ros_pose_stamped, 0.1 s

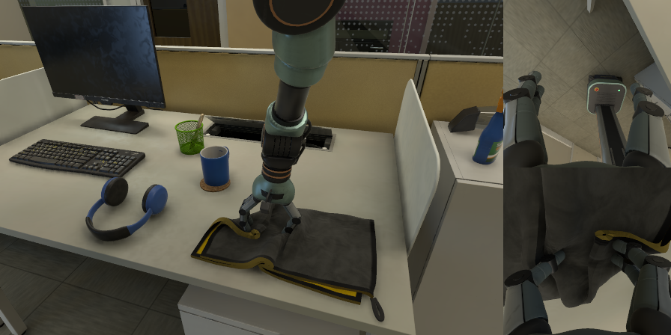R 168 -598 773, 8 9 -99, 65 75 12, 70, tips 0 -42 143, 12 45 146, -12 44 146. L 544 238 902, 0 0 -100, 0 -100 0, 126, tips 0 75 145, 12 -74 147, -12 -74 147. Camera -318 -329 1272, 77 -37 -52, -45 -89 -3
right_pose: {position: {x: 0.1678, y: -0.5982, z: 0.7733}, orientation: {x: 0.346, y: 0.936, z: 0.055, w: 0.023}}
right_gripper: {position: 0.0695}
right_thumb: {thumb_x: 0.0000, thumb_y: -0.0420, thumb_z: 0.1434}
right_index: {index_x: 0.0115, index_y: 0.0449, index_z: 0.1460}
right_middle: {middle_x: -0.0115, middle_y: 0.0444, middle_z: 0.1462}
left_pose: {position: {x: 0.5443, y: 0.2381, z: 0.9017}, orientation: {x: -1.000, y: 0.000, z: 0.001, w: 0.000}}
left_gripper: {position: 0.1261}
left_thumb: {thumb_x: 0.0000, thumb_y: 0.0752, thumb_z: 0.1454}
left_index: {index_x: 0.0115, index_y: -0.0741, index_z: 0.1465}
left_middle: {middle_x: -0.0115, middle_y: -0.0741, middle_z: 0.1465}

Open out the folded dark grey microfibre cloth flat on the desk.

right_pose: {position: {x: 0.1660, y: -0.5996, z: 0.7699}, orientation: {x: 0.346, y: 0.936, z: 0.057, w: 0.022}}
right_gripper: {position: 0.0645}
right_thumb: {thumb_x: 0.0000, thumb_y: -0.0353, thumb_z: 0.1449}
right_index: {index_x: 0.0115, index_y: 0.0383, index_z: 0.1460}
right_middle: {middle_x: -0.0115, middle_y: 0.0377, middle_z: 0.1462}
left_pose: {position: {x: 0.5444, y: 0.2369, z: 0.9020}, orientation: {x: -1.000, y: 0.000, z: 0.001, w: 0.001}}
